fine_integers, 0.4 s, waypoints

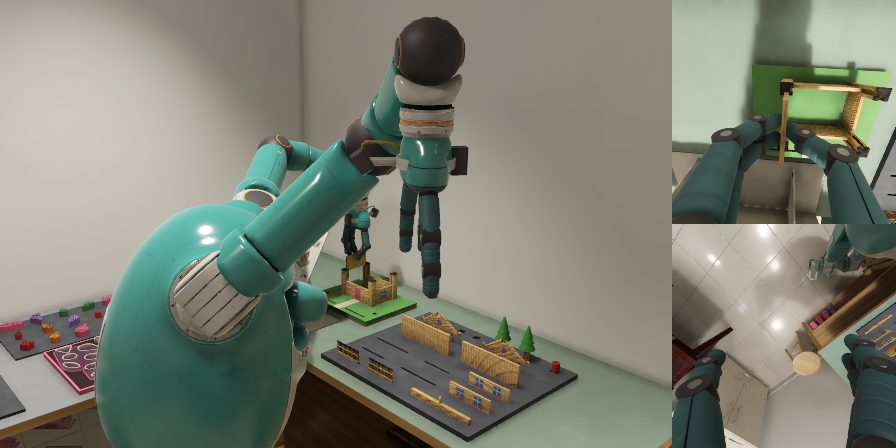R 307 -437 525, 0 0 -100, 0 100 0, 126, tips 0 -75 146, 12 74 147, -12 74 147. L 278 731 130, -2 4 -100, 64 -77 -5, 0, tips 0 9 145, 12 -8 146, -12 -9 146. Base. Camera 200 -1184 789, 1 96 -28, 100 -1 0
30673,-43665,52494,11,31383,14,12610,0,-7489,14559,1152,7362,14674,-1151,7362,14674,27776,73059,12982,-29102,-10520,36,15,0,864,14495,1151,-849,14625,-1152,-871,14619,0,0,0

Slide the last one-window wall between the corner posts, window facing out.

30675,-43664,52494,11,31383,14,12610,0,-7487,14559,1152,7360,14675,-1151,7360,14675,27778,73044,11436,-29102,-10527,40,0,0,-312,13920,1151,35,14283,-1152,-62,14219,8,0,-2
